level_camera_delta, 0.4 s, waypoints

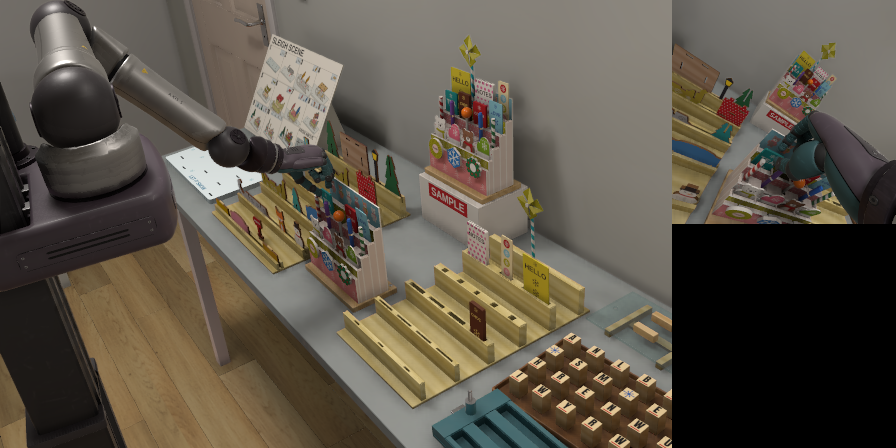R -120 724 1369, 31 94 17, 85 -35 40, 2, tips 15 34 125, 16 59 126, 7 44 70, -10 41 61, -22 40 56. Base. Camera 917, -7 51 86, 99 13 0

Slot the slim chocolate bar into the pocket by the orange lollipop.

R590472362487498523508t500494499i499507500m499499504r500499505l500499503 B500500500
